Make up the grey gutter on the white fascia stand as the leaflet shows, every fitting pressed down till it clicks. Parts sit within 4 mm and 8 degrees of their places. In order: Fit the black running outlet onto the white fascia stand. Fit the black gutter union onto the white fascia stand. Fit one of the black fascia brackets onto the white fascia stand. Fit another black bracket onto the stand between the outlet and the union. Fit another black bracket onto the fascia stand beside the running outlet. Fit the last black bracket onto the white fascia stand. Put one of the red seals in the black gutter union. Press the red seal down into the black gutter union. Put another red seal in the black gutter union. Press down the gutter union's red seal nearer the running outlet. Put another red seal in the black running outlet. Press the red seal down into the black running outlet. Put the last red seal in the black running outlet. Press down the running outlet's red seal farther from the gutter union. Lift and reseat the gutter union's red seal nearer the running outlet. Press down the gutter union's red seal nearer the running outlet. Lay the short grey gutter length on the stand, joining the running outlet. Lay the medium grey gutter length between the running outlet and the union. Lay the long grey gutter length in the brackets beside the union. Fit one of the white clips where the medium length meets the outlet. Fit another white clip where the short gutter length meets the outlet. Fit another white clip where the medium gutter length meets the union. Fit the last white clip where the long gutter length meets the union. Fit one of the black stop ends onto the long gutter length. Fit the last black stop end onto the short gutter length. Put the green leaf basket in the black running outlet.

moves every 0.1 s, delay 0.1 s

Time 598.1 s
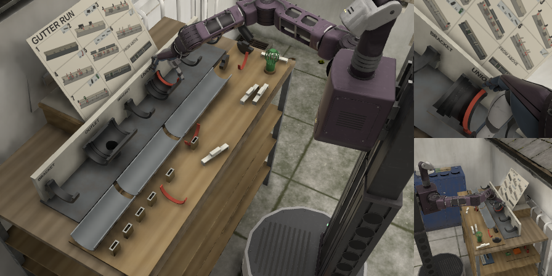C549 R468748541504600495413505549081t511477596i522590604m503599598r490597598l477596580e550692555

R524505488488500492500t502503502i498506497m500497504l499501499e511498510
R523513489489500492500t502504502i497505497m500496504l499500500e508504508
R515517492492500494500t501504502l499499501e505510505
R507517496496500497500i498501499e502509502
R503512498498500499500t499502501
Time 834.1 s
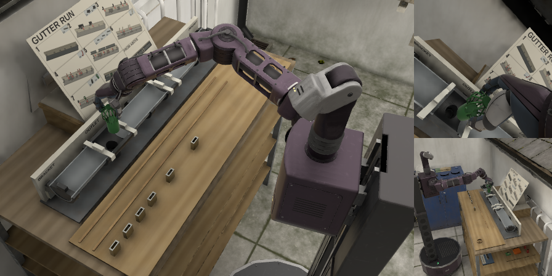C549 R429732474500600500413500550047t512508604i520568605m505568605r492535547l482535543e513680487

R497521496
R500510499
R501502499
hold
hold
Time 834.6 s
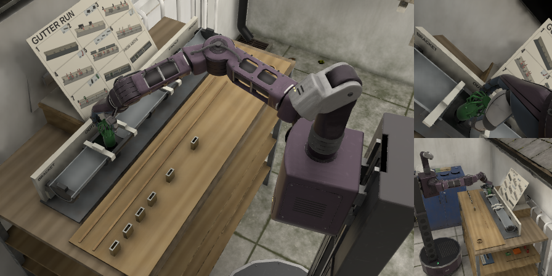C549 R427742471500600500413500550047t512508604i520567605m505568605r492536547l482535543e510686485

hold
hold
R502499500
hold
R502499499
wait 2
R501501498501500499500t502516499i499493500
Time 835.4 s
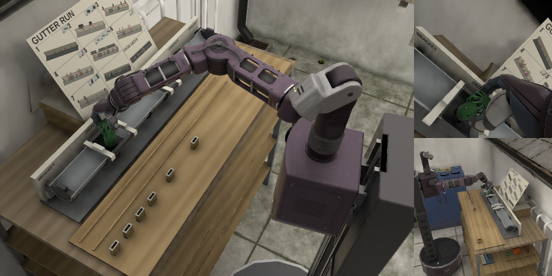C549 R427742472500600500413500550047t512508604i520567605m505568605r492536547l482535543e510686486

R502504498
R501506498500500499500
R501507499
R501509499
R501512499
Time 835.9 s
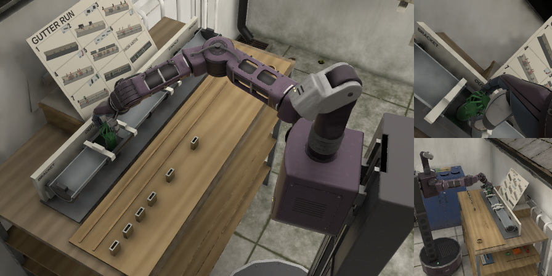C549 R427745472501600500413501550047t514508605i520568605m505568605r492536547l482535543e509688485

R501514499
R501515499e497506498
R500512499e498504498
R500508498e498503498
R501505498
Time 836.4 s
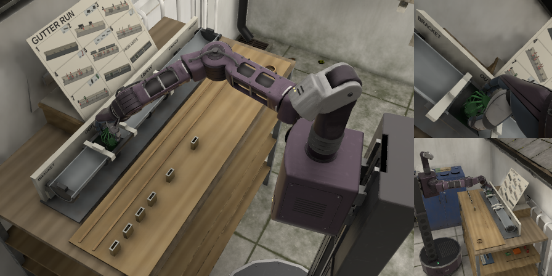C549 R427752472501600500413501550047t514508605i520568605m505568605r492536547l482535543e509690485

R501503498
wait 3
R501501499t500508499i500496499m500495499
R501502499t500501500i500500501m500499500
R501501499t500498500i500502500m500502500
R500498498t500496500i500504500m500505500
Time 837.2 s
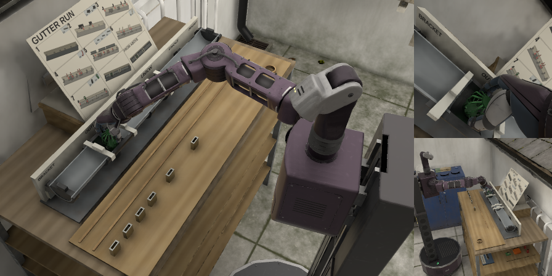C549 R427753472501600500413501550049t513507604i520568606m505568605r492536547l482535543e509691485

R500485499t500490500i500512499m500511500r500500501l500500501
R501471499t500490500m500510500r500497503l500499503
R506458499t499495500i500507500r500498505l500499502
R512452499t499500500m500502500r500499503l501498504
R522453499r500500502l500500503e518471513
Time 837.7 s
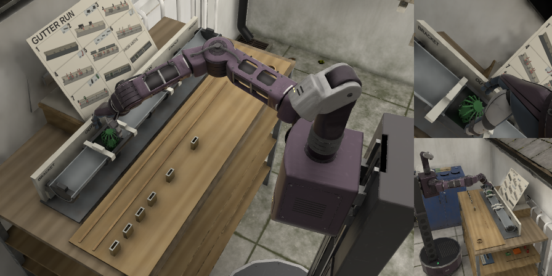C549 R428743472501600500413501550070t513497605i520580605m505580605r492534550l481534545e510686486

R533459499r500500502
R542468500t500501500l500500501
R549477500r500500502l500500501e537478522
R552486500500500500500r500500502e540475519
R554492500e541481518
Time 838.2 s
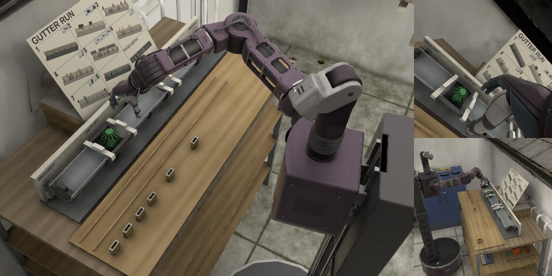C549 R446723472500600500413500550069t513499605i520580605m505580605r492534553l482534548e525673496

R555497500r500500502l501499501e541493519
R551501500500499499500r500500501e539497517
R540503499e531496511
R529504499499500499500e523498507
R515503499
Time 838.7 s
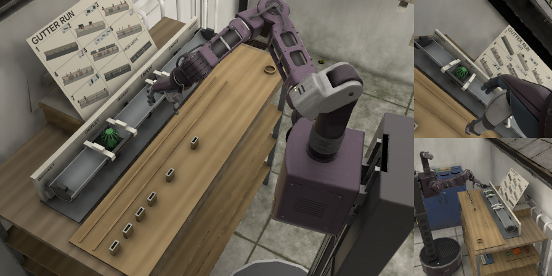C549 R473722472500600501413499549068t513499605i520580605m505580605r492534555l482533550e545667504

R505501499
hold
hold
hold
hold
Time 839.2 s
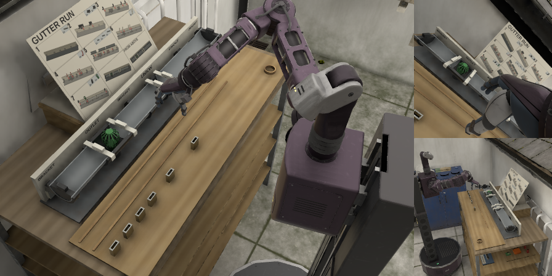C549 R476722472500600500413500549068t513499605i520580605m505580605r492534555l482533550e548668505

R500500498
hold
R500500499
R500500499
hold
hold
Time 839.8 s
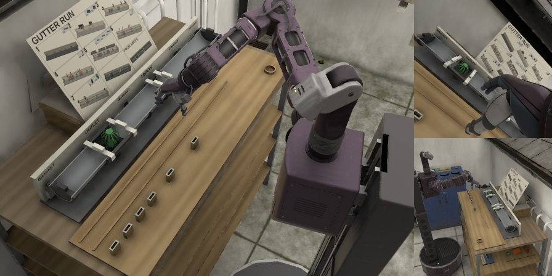C549 R476723472500600500413501549068t513499605i520580605m505580605r492534555l482533550e548668505

hold
hold
hold
hold
hold
